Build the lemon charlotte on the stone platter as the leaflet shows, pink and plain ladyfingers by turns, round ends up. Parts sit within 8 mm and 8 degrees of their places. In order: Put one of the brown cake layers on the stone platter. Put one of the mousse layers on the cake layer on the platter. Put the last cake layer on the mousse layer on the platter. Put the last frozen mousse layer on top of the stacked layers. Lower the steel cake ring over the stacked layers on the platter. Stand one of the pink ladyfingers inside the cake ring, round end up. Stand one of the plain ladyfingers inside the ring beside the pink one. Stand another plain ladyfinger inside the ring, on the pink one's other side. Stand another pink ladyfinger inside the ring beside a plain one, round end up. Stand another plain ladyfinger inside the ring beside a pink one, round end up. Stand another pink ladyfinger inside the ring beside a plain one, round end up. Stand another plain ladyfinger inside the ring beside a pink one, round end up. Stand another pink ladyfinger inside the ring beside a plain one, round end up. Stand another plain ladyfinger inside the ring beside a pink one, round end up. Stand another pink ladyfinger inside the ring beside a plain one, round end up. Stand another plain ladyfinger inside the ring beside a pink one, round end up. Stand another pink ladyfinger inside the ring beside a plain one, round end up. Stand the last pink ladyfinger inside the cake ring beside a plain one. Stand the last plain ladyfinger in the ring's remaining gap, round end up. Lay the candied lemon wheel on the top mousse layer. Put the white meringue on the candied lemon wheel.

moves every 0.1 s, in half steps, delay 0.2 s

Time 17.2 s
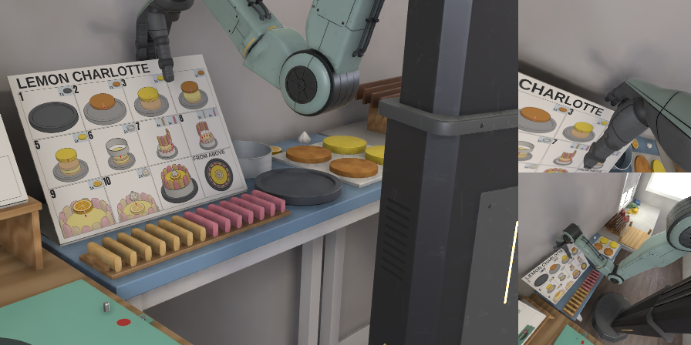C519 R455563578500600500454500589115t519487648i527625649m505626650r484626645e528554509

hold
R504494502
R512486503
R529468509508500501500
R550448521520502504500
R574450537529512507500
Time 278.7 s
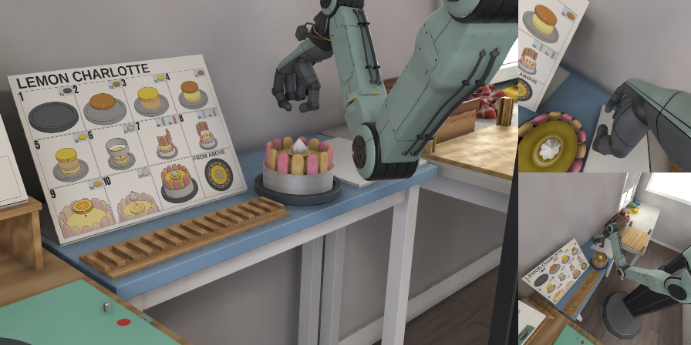C519 R526591607507599490438512578017t522531629i523582630m508552589r487549579e560588529

hold
hold
hold
hold
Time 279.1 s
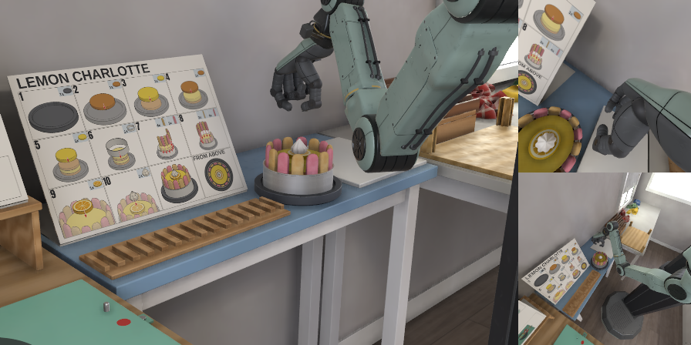C519 R527591608509599489433514573017t522531629i523582630m508552589r487549579e560585532

hold
hold
hold
hold
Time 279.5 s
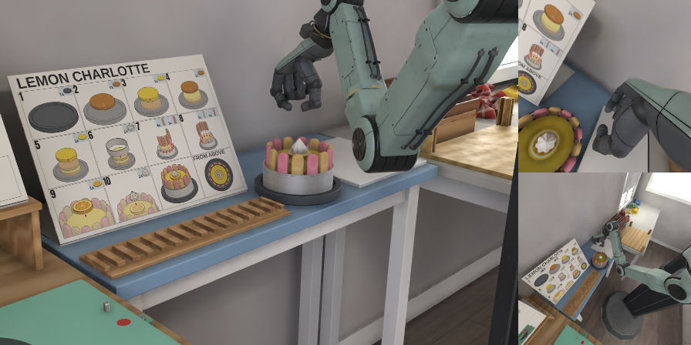C519 R527591608509599489433514573017t522531629i523582630m508552589r487549579e560586532

hold
hold
hold
hold
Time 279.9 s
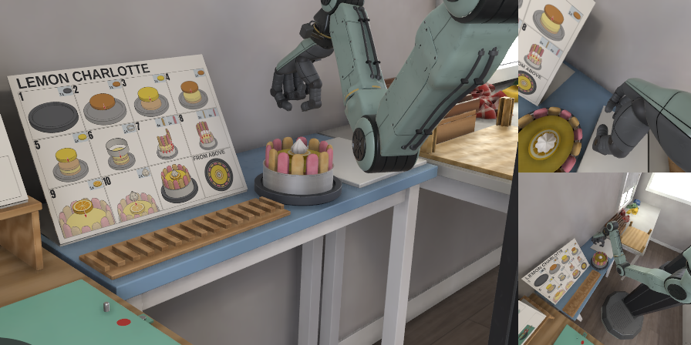C519 R527591608509599489433514573017t522531629i523582630m508552589r487549579e560586532

done
